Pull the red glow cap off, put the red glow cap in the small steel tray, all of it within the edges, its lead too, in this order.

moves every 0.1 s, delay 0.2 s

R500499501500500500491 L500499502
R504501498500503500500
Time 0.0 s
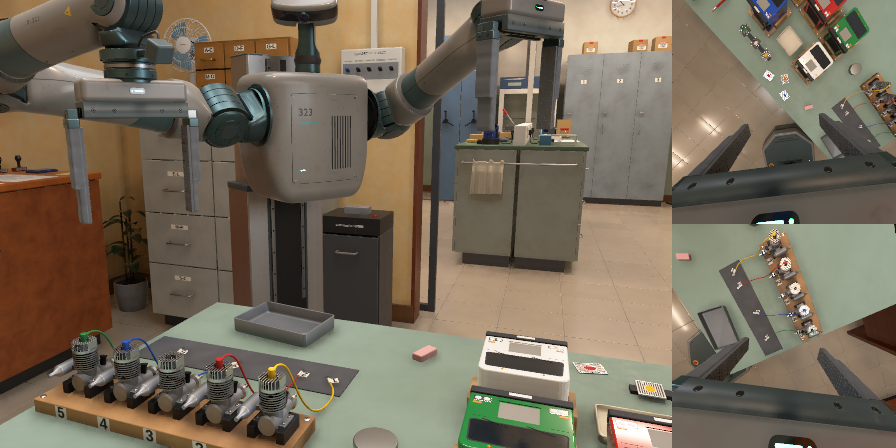C511 R437530426500600500419500441128e365481468 L568503447500600500419500441128e584450530

R509503492500508500473
R517508483500515500500
R524512474500522500481e526485480
R530516467499528500500e531484477
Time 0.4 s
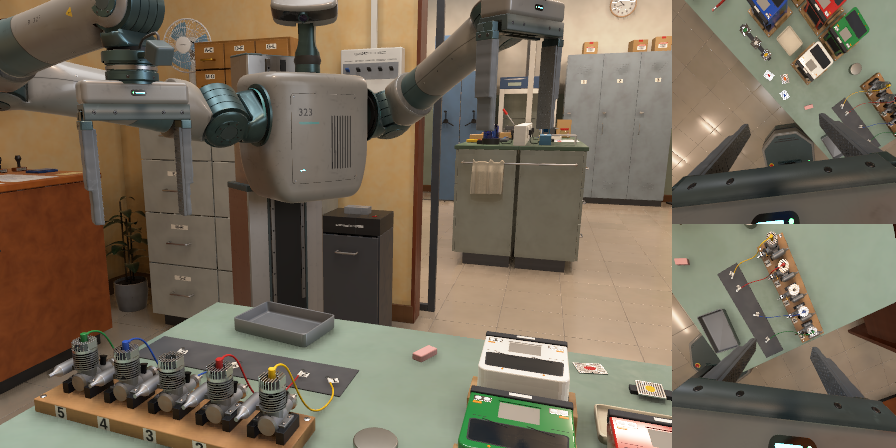C511 R438531425500600500416500445101e366480467 L568503447500600500419500441128e584450530

R534517463499531500482
R536518462499533500500e541489472
R537519461499534500481e544494471
R537521461499534500500e546496472
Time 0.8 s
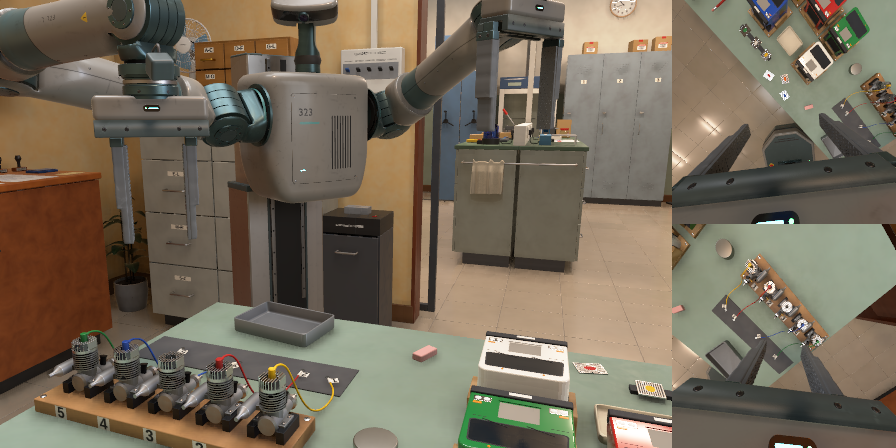C511 R448537414500600501404500473064e375475460 L568503447500600500419500441128e584450530

R537524460499534499483
R534528463498531499500
R531533467498528499500
R523534476498521500500
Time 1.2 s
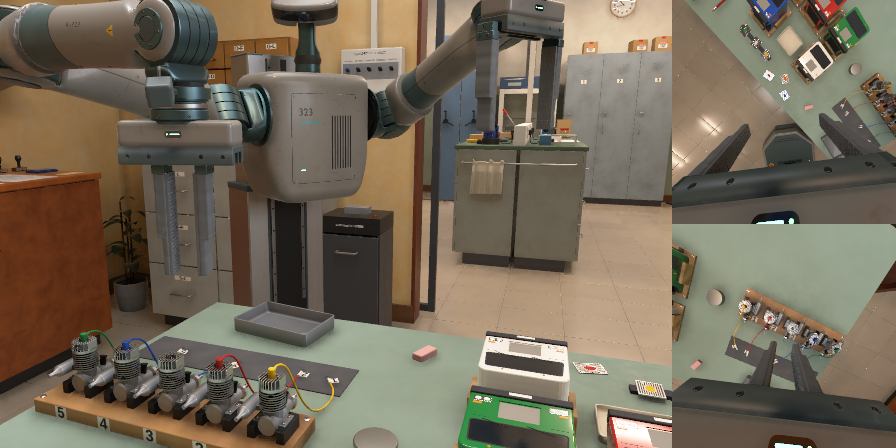C511 R460544401499600501401499512028e390472451 L568503447500600500419500441128e584450530

R514531485499514500500
R507522493
hold
hold
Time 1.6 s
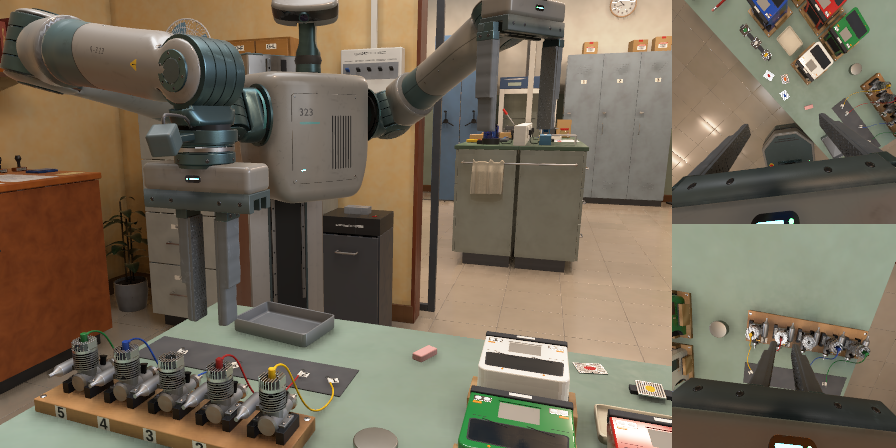C511 R468555393499600501406499534028e401475445 L568503447500600500419500441128e584450530

R500500501
hold
hold
hold
hold
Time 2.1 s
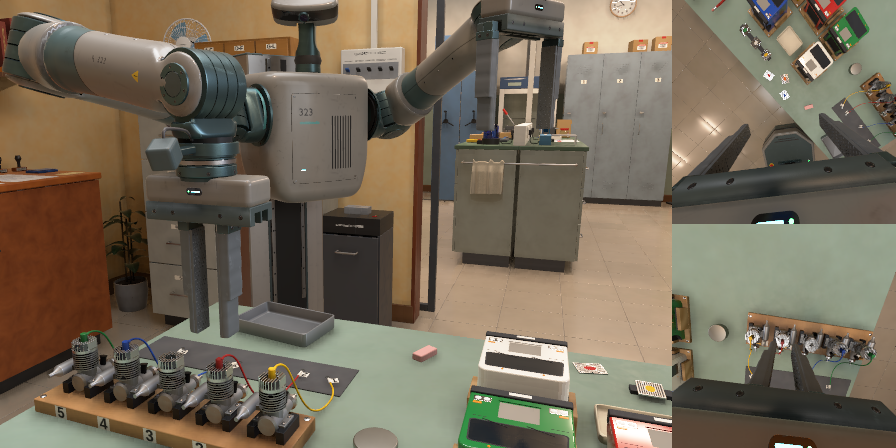C511 R468557392500600500406500535028e402476445 L568503447500600500419500441128e584450530

R500497503
hold
R500497503
hold
hold
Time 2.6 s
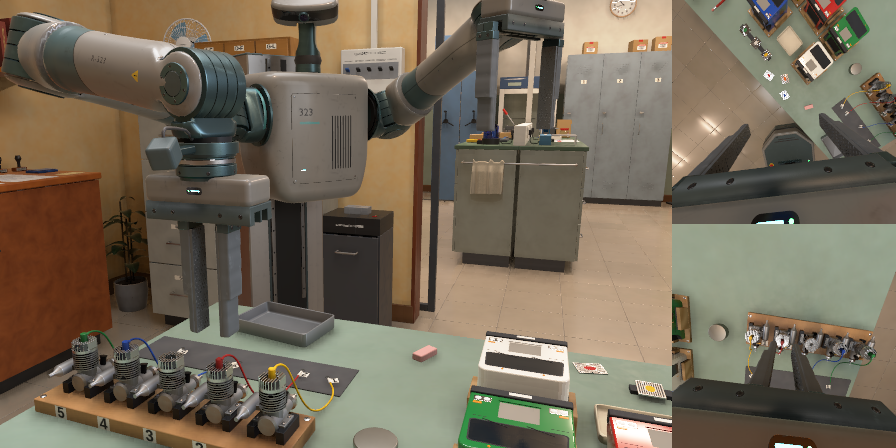C511 R468557392500600500406500535028e402476445 L568503447500600500419500441128e584450530

R501507501e504500499
R502516501499500499500
R503522501
R502523501
R502518501
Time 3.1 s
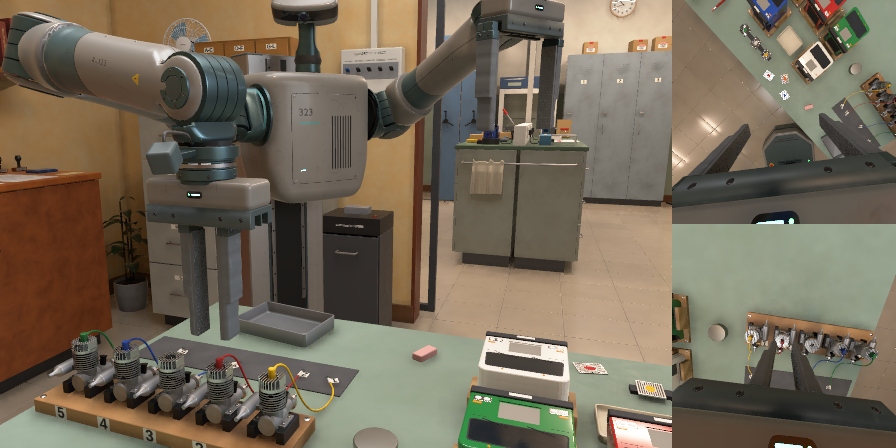C511 R468559393500600500406500535028e402476445 L568503447500600500419500441128e584450530

R501512501
R501506501500500500500
R500502501
hold
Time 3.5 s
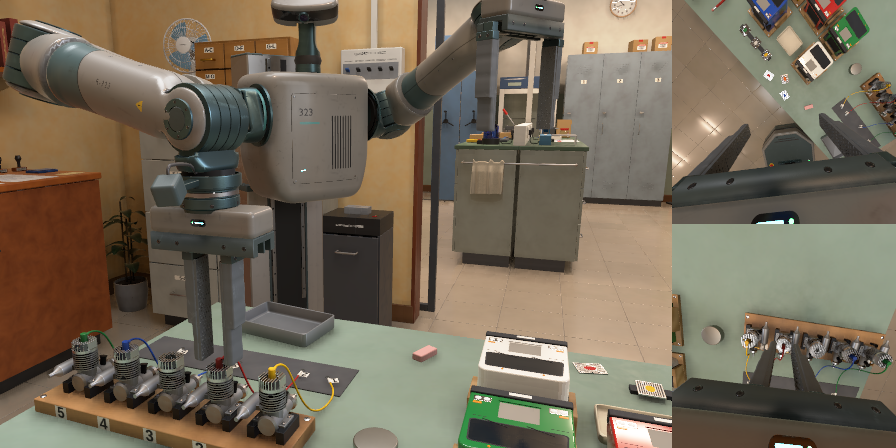C511 R469566392500600500406501535028e403479444 L568503447500600500419500441128e584450530

R500500502
R500499502500500500472
hold
hold
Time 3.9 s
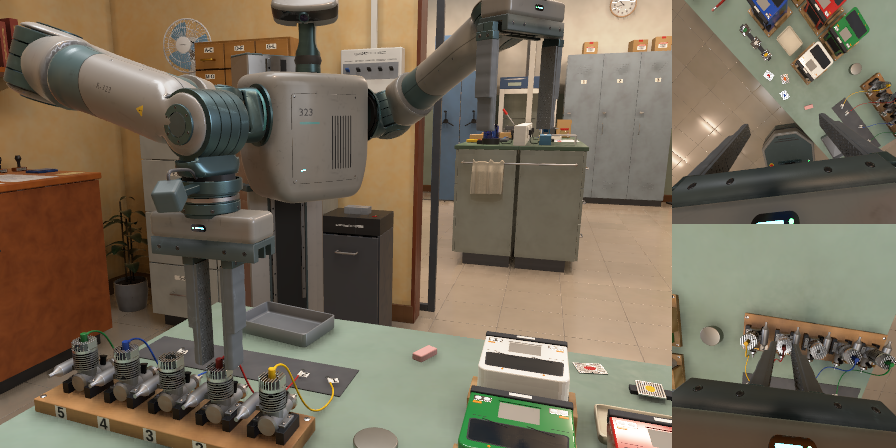C511 R469567392500600500406501535028e403479444 L568503447500600500419500441128e584450530

hold
hold
R500497501
R500494501
R500491501
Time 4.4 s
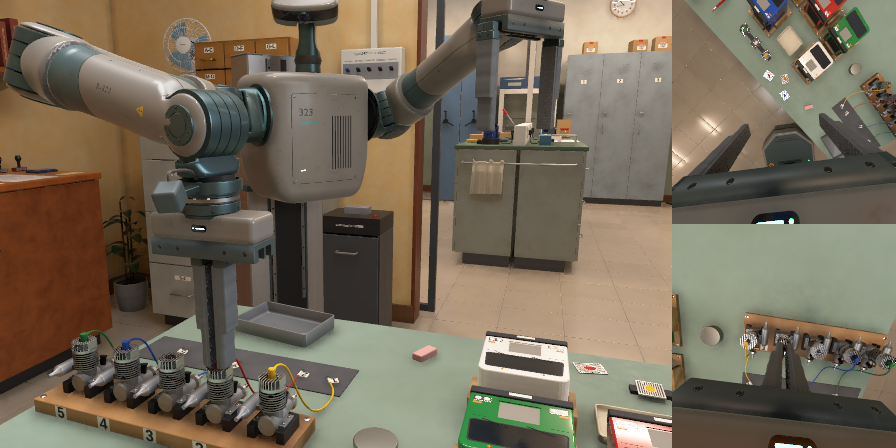C511 R469567392501600500406501535006e403479444 L568503447500600500419500441128e584450530

R500487501
R500482501
R500480502
R500479502
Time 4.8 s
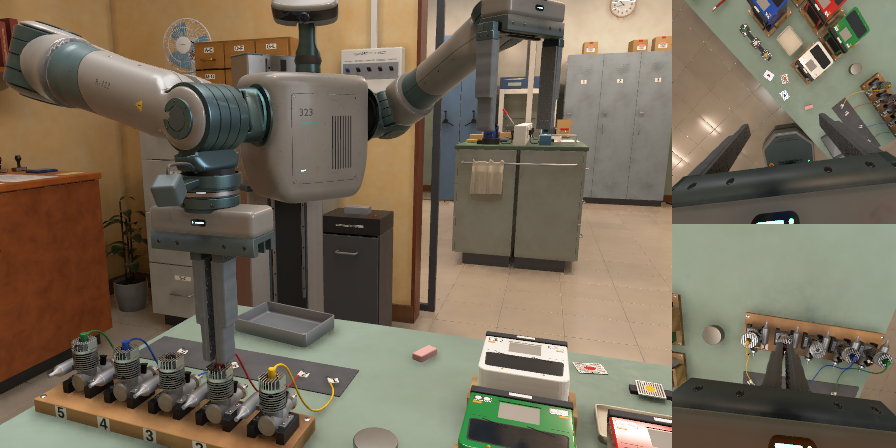C511 R469564392501600500406501535006e403478444 L568503447500600500419500441128e584450530

R500479502
R500484501
hold
hold
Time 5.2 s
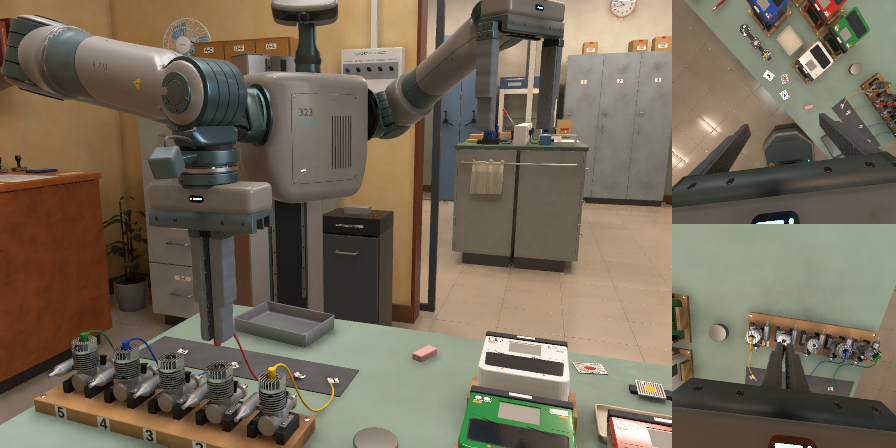C511 R469558393501600500406501535006e402477445 L568503447500600500419500441128e584450530

hold
hold
hold
R502489509500497500500e501493501
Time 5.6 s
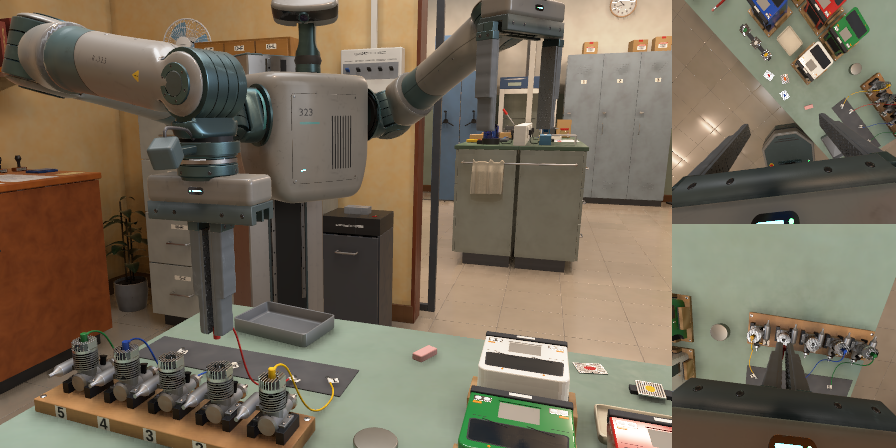C511 R469557392500600500406500535006e402476445 L568503447500600500419500441128e584450530

R505478517500493500500
R507466525500488500500
R508459531500485500500
R509454538500482501500
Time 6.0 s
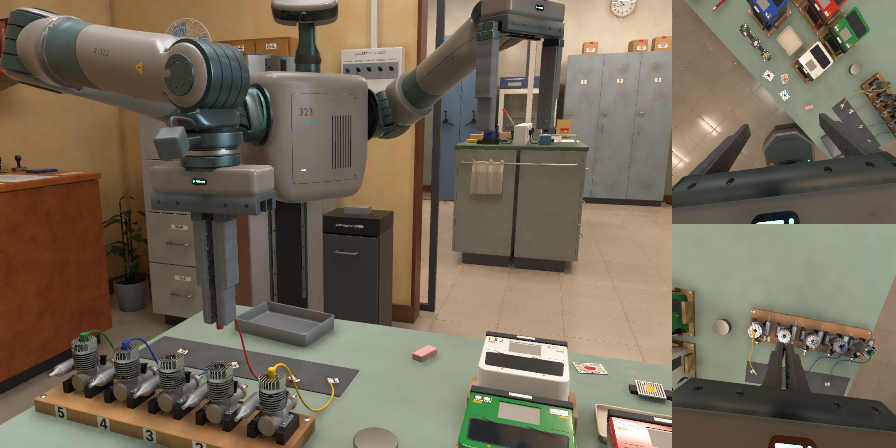C511 R469554395501600500405501531006e401474446 L568503447500600500419500441128e584450530

R509452546500480501500e492482509
R509455554500478501500e490482510
R508459561501477500500e488484511
R506468568501476500500
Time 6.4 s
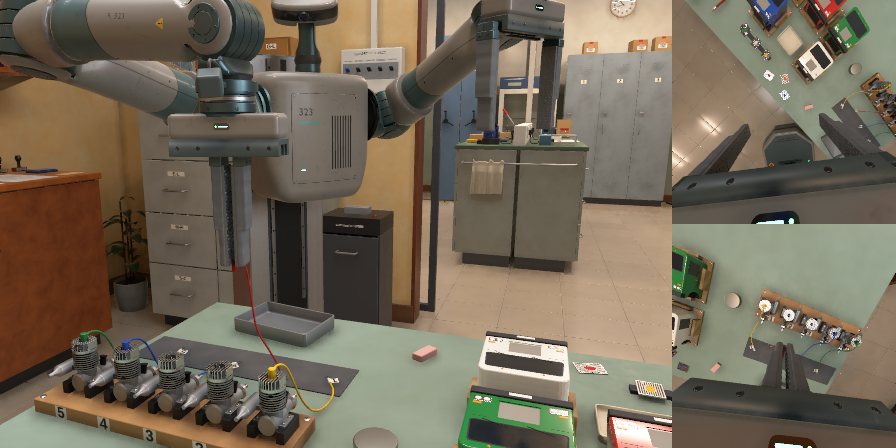C511 R472539407500600499401500511006e397469448 L568503447500600500419500441128e584450530

R504476571501476501500
R503486574501477501500
R502493575501478501500
R501499574502479501500e493495505
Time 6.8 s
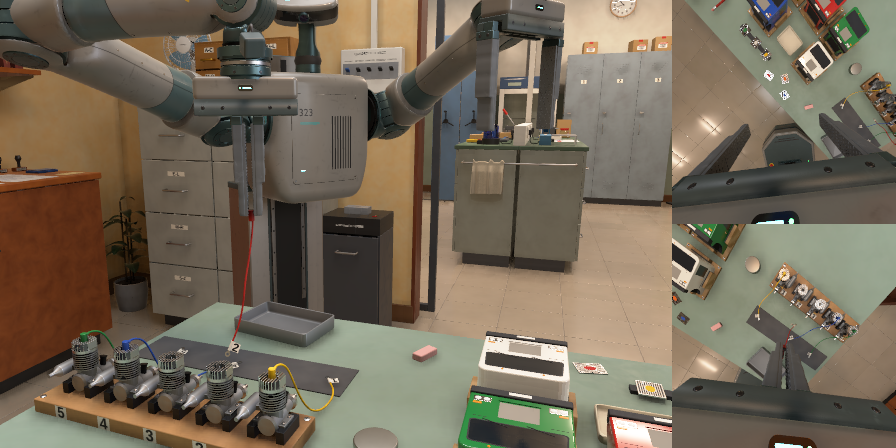C511 R474529429500600498401500484006e392465452 L568503447500600500419500441128e584450530

R500501571502480501500
R499501564502482500500
R500501557501484500500
R500501548501487500500
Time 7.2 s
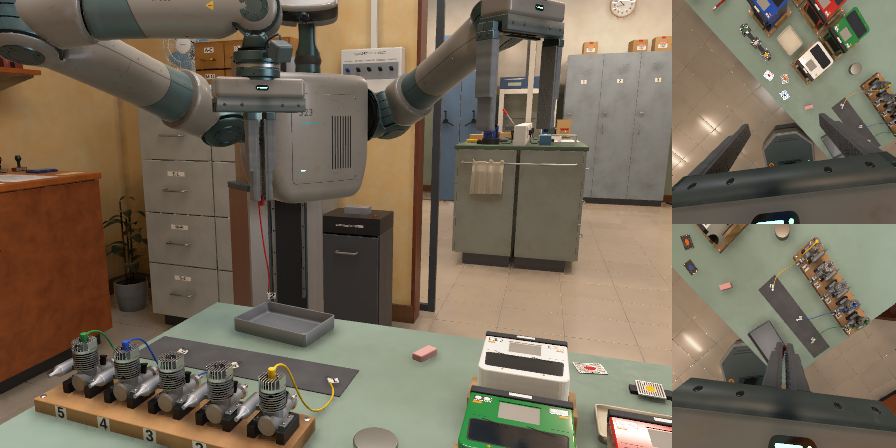C511 R474528452500600498408499461006e389463454 L568503447500600500419500441128e584450530

R500501540501489500500
R500501531501492500500
R501500522501494500500
R500500514
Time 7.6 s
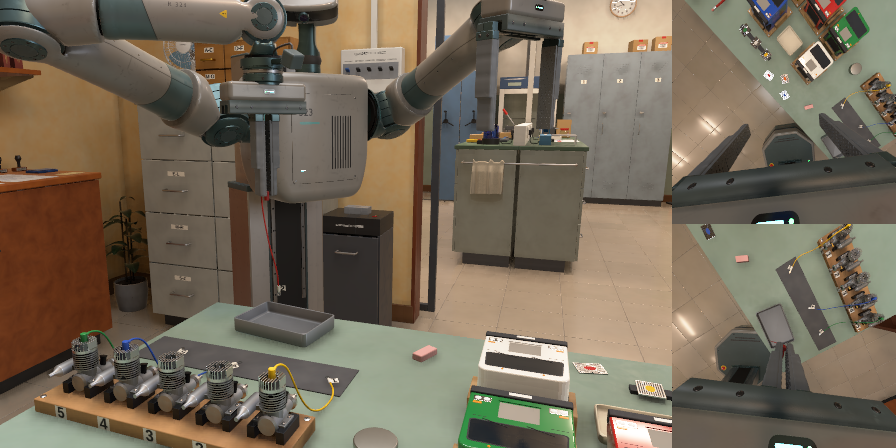C511 R473529467500600499415499448006e390462455 L568503447500600500419500441128e584450529

hold
hold
hold
hold
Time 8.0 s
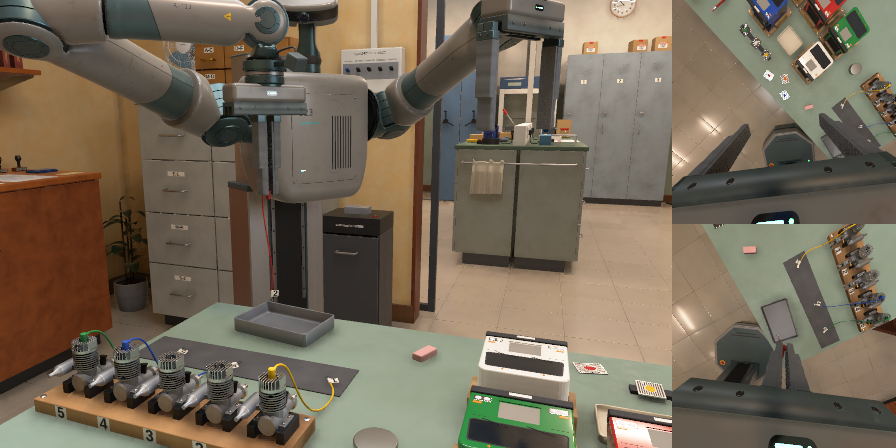C511 R473529471500600499417500445006e391461455 L568503447500600500419500441128e584450529

hold
hold
hold
hold
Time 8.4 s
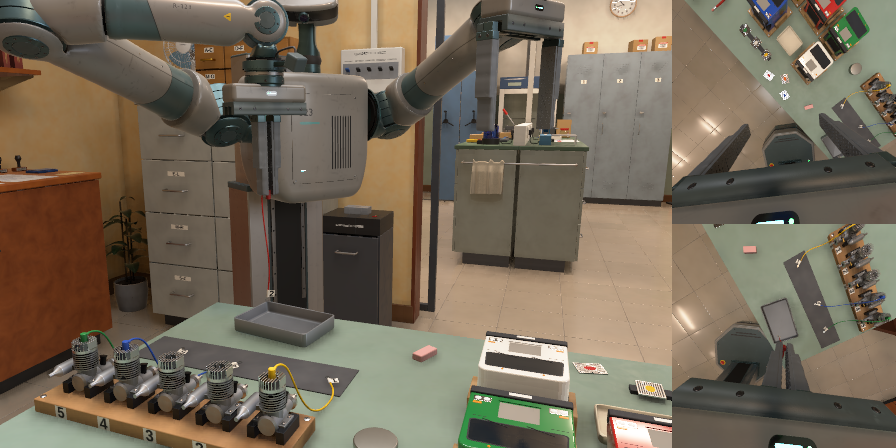C511 R473529471500600500417500445006e391461455 L568503447500600500419500441128e584450530

hold
hold
hold
hold
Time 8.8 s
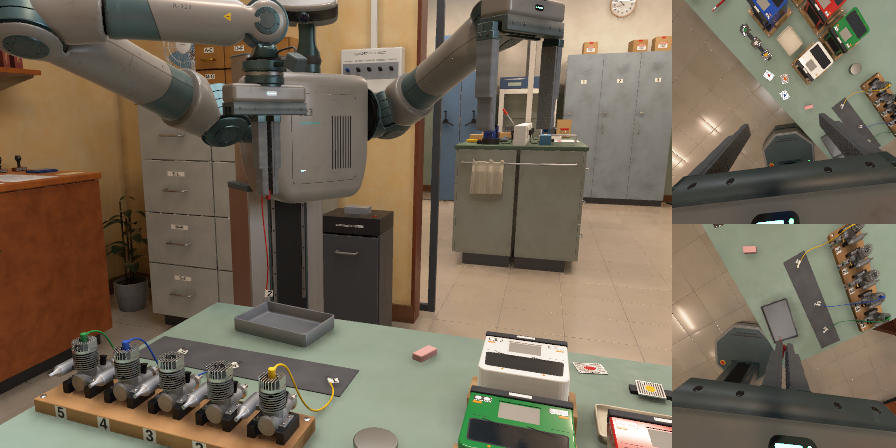C511 R473529471500600500417500445006e391461455 L568503447500600500419500441128e584450530

hold
R501509503
R501520504
R503533504500501500500e507509493
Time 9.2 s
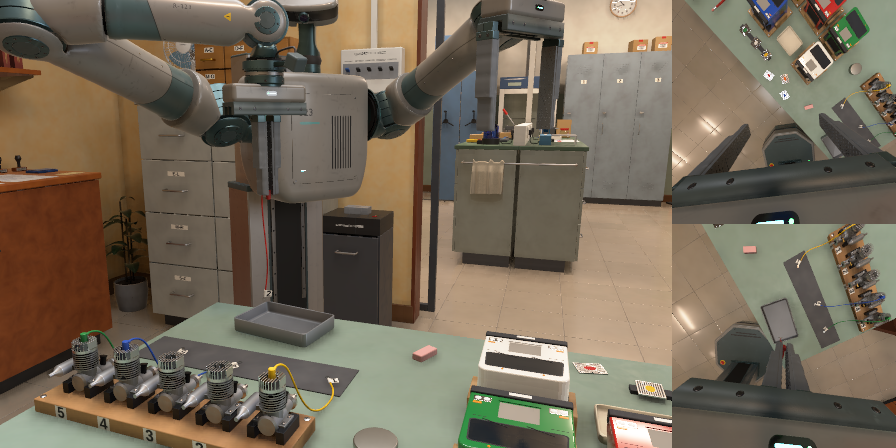C511 R473529471500600500417500445006e391461455 L568503447500600500419500441128e584450530

R506540502
R511543498
R516544495
R520543492
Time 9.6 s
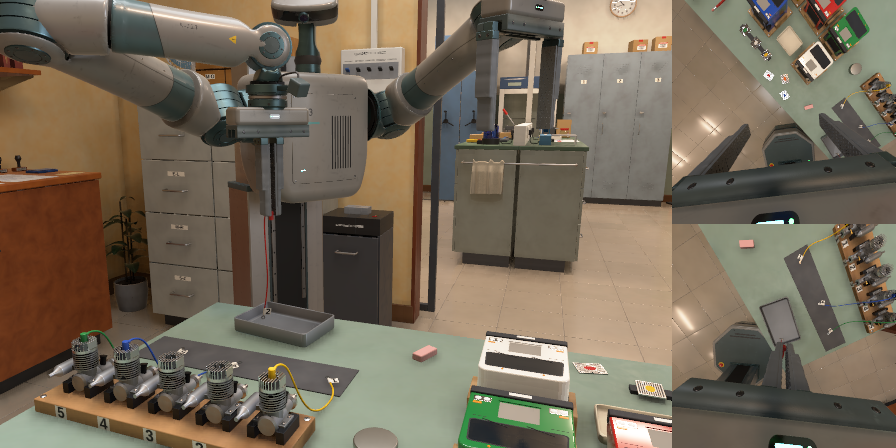C511 R475540472499600500416499445006e392463453 L568503447500600500419500441128e584450529

R521542490
R521542490500501499500
R519541491e525517486
R516537494e521515488
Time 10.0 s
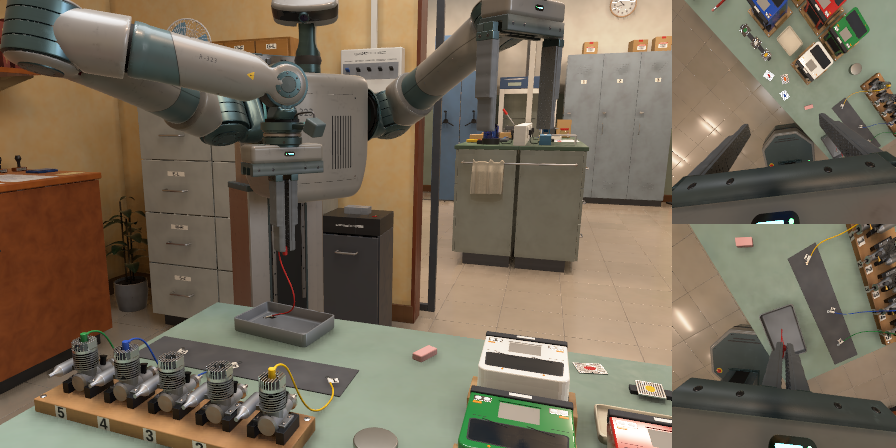C511 R481555469499600500416499445006e400468447 L568503447500600500419500441128e584450530

R511533496e518513491
R507530499
R503529500
R502528501
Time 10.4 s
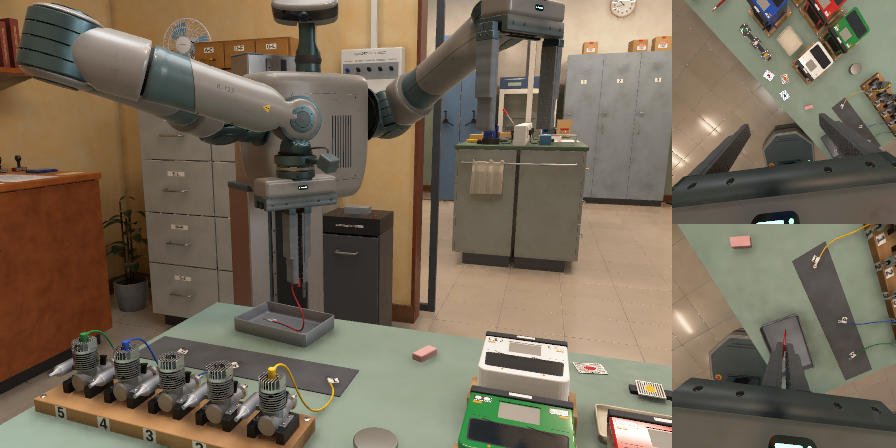C511 R486567466500600500416500446006e408473443 L568503447500600500419500441128e584450530

R500528502
R500528502
R500527502
R500524502
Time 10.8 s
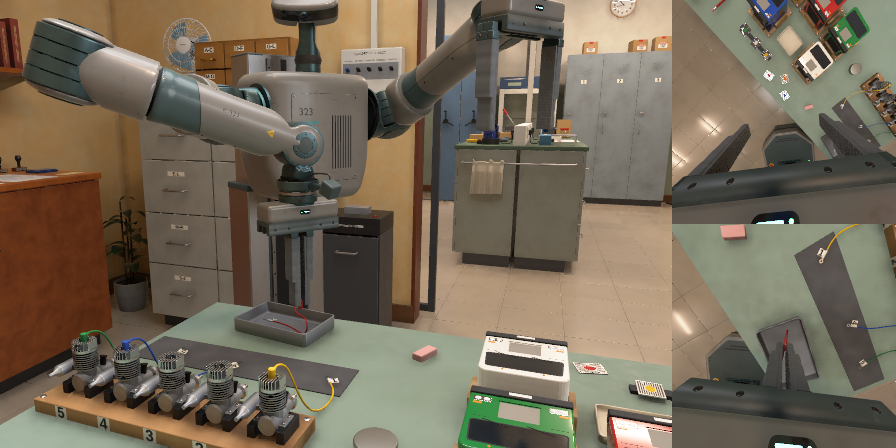C511 R486577466500600500416500446006e411479442 L568503447500600500419500441128e584450530

R500519502
R500512502
hold
hold
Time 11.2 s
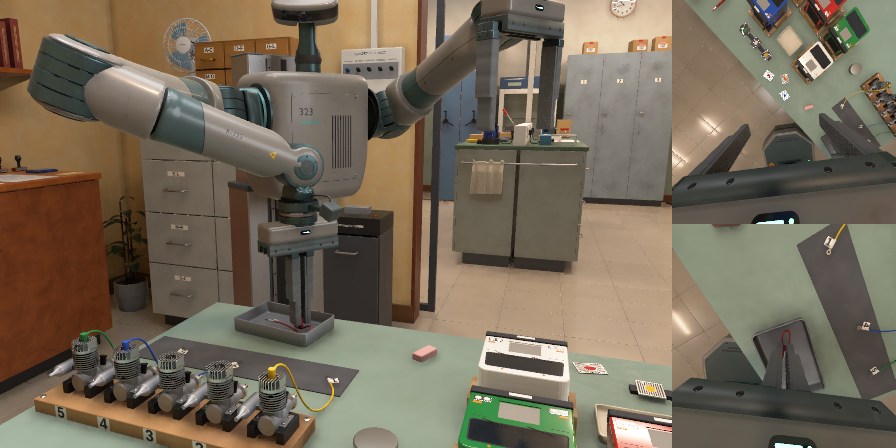C511 R486585466500600500416500446006e413484440 L568503447500600500419500441128e584450530

hold
R500500501500500500515
hold
R500500501
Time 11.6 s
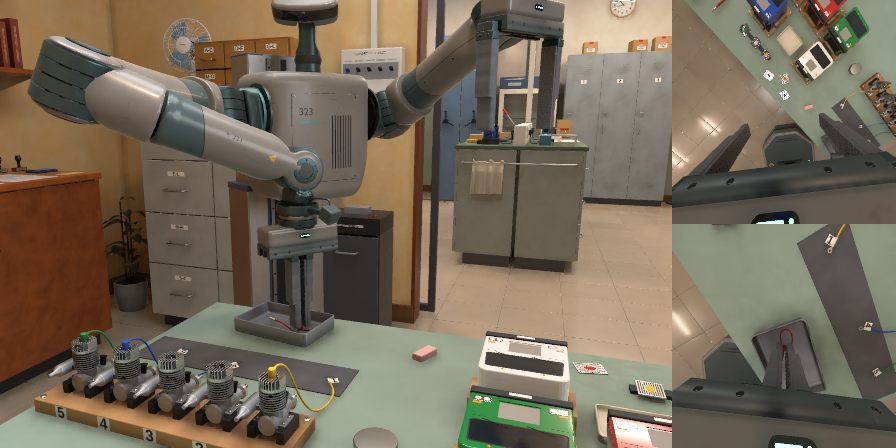C511 R486586466500600500416500446006e413485440 L568503447500600500419500441128e584450530

hold
hold
R500492501
R500480501e500487503
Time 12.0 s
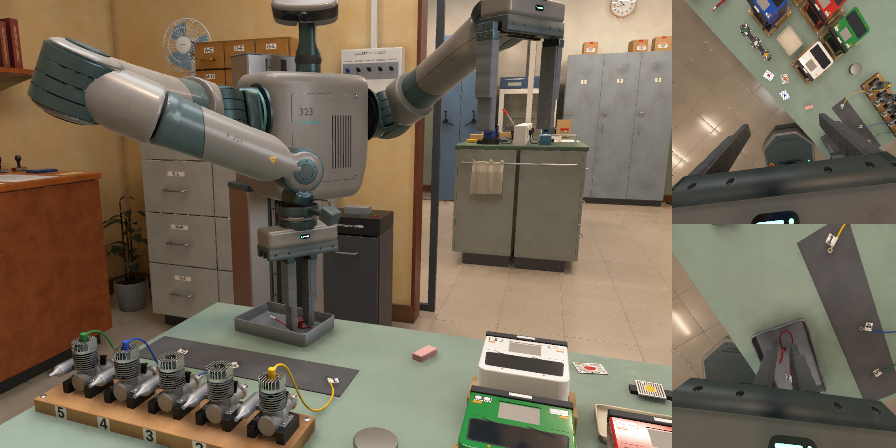C511 R486586466500600500416500446021e413485440 L568503447500600500419500441128e584450530

R500464501e495477505
R501448501
R501438502
R500435502
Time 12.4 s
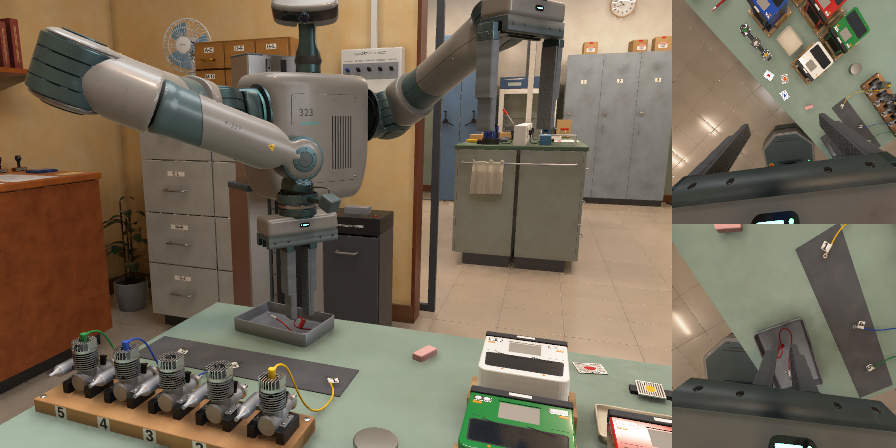C511 R486579466500600500416500446021e412481441 L568503447500600500419500441128e584450530

R500442502
R500453501
R500469501e498483506
R500483501
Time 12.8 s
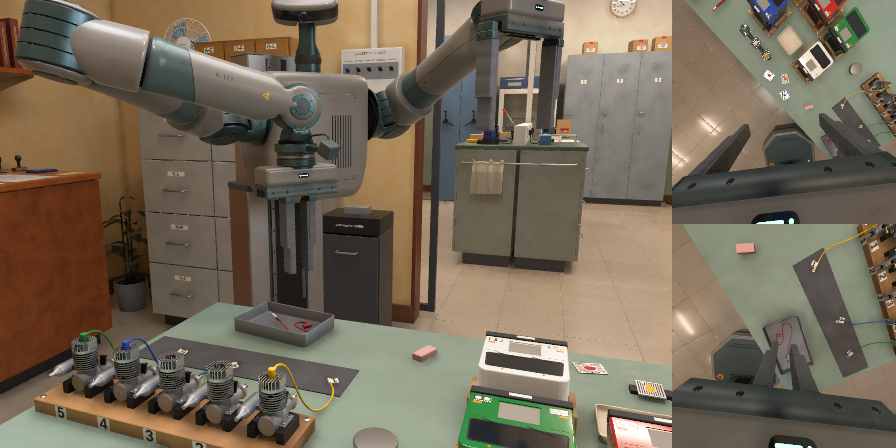C511 R486559466501600500416501446021e407471444 L568503447500600500419500441128e584450530

hold
hold
hold
hold
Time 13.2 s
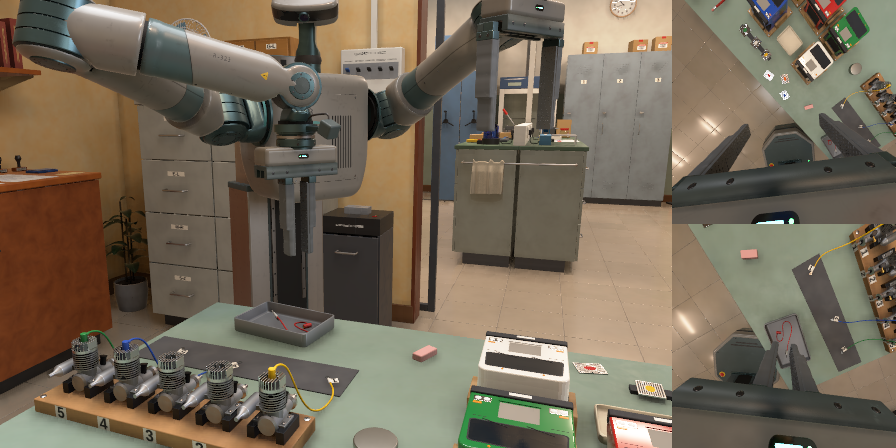C511 R486554466500600500416500446021e406467446 L568503447500600500419500441128e584450529

hold
R501499501
hold
hold
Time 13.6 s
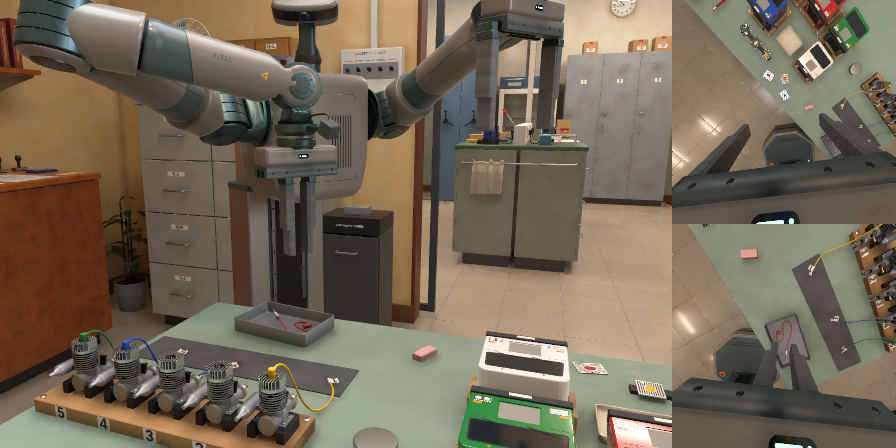C511 R486554466500600500416500446021e406467446 L568503447500600500419500441128e584450529

hold
hold
hold
hold
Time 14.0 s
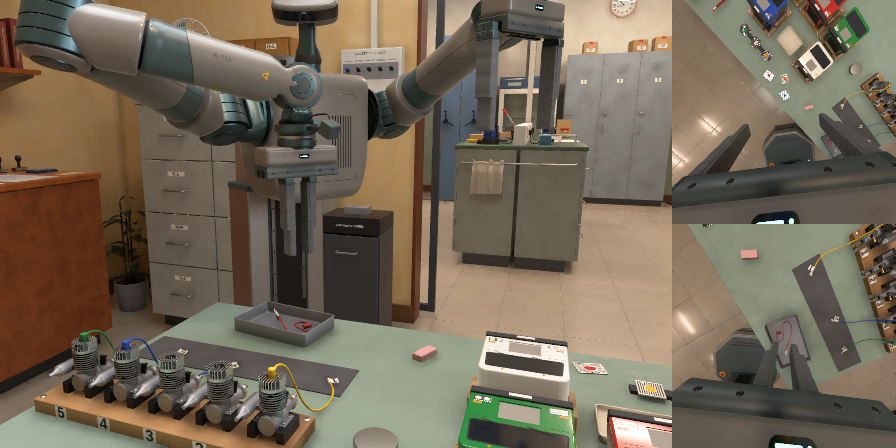C511 R486554466500600500416500446021e406467446 L568503447500600500419500441128e584450530

hold
hold
hold
hold
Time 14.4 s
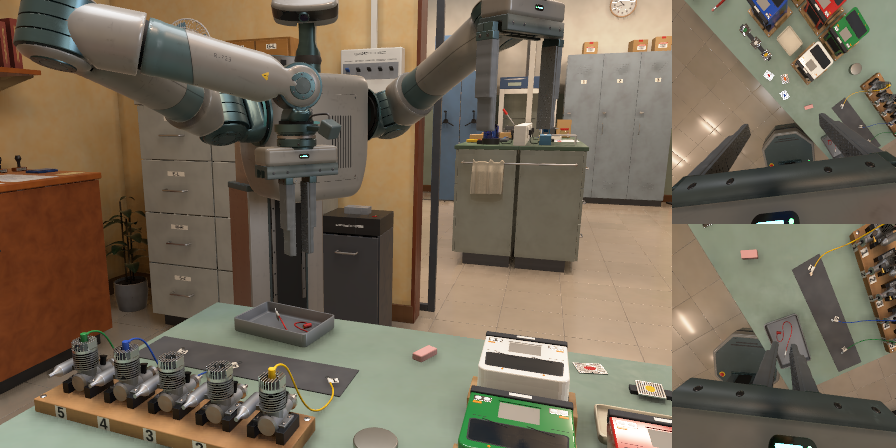C511 R486554466500600500416500446021e406467446 L568503447500600500419500441128e584450530

hold
hold
hold
hold
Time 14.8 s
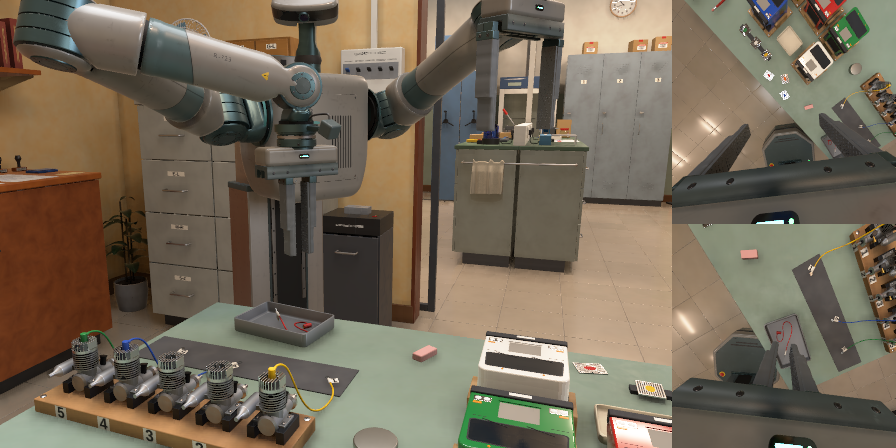C511 R486554466500600500416500446021e406467446 L568503447500600500419500441128e584450530

hold
hold
hold
hold
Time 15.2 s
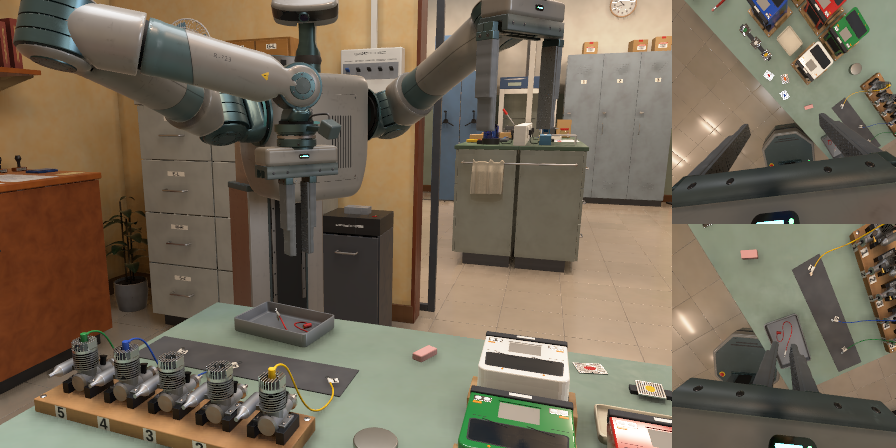C511 R486554466500600500416500446021e406467446 L568503447500600500419500441128e584450530

done
